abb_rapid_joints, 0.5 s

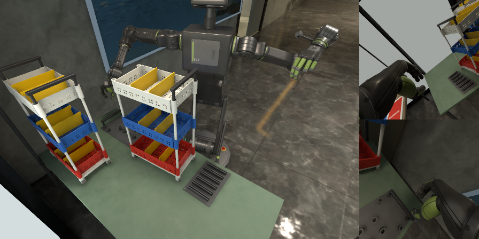R joints 79 100 -114 103 42 -65 113, 263 -636 239, -1 0 -100, 5 -100 0, 37, tips 15 21 125, 24 72 125, 6 73 126, -10 40 66, -21 39 59. L joints 134 119 -85 116 115 -83 -20, 283 450 586, 35 -17 -92, -83 41 -39, 16, tips 15 -31 124, 23 -63 125, 7 -62 125, -10 -40 66, -21 -39 60. Torso joints 469. Base. Camera 1180 254 1002, -71 -28 -64, -34 94 -2
T_ROB_R: MoveAbsJ [78.9,99.9,-113.6,103.5,41.6,-65.2,113.2], vmax, fine, tool0;
T_ROB_R: g_MoveTo 36.6;
T_ROB_R: Set_thumb [15.2,20.9,124.8];
T_ROB_R: Set_index [23.9,72.2,124.8];
T_ROB_R: Set_middle [6.0,72.8,125.7];
T_ROB_R: Set_ring [-9.8,40.2,65.7];
T_ROB_R: Set_little [-21.1,39.2,59.4];
T_ROB_L: MoveAbsJ [134.0,118.8,-85.5,116.1,115.3,-82.7,-19.9], vmax, fine, tool0;
T_ROB_L: g_MoveTo 16.0;
T_ROB_L: Set_thumb [15.0,-31.4,124.1];
T_ROB_L: Set_index [23.2,-62.8,124.9];
T_ROB_L: Set_middle [6.7,-62.0,125.0];
T_ROB_L: Set_ring [-9.5,-40.3,66.1];
T_ROB_L: Set_little [-21.4,-38.9,59.6];
Set_torso [468.5];
Set_base [0.0,0.0,0.0];

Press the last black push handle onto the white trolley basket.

T_ROB_R: MoveAbsJ [66.9,79.0,-122.2,78.7,53.5,-55.4,136.4], vmax, fine, tool0;
T_ROB_R: g_MoveTo 36.5;
T_ROB_R: Set_thumb [15.2,21.0,124.8];
T_ROB_R: Set_index [23.9,72.1,124.8];
T_ROB_R: Set_middle [5.9,72.8,125.7];
T_ROB_R: Set_ring [-9.9,40.2,65.9];
T_ROB_R: Set_little [-21.2,39.0,59.3];
T_ROB_L: Set_thumb [15.2,-31.5,124.2];
T_ROB_L: Set_index [23.4,-63.6,125.2];
T_ROB_L: Set_middle [6.7,-62.2,125.0];
T_ROB_L: Set_ring [-9.5,-40.3,66.2];
T_ROB_L: Set_little [-20.9,-39.1,59.1];
Set_base [0.1,0.0,0.0];
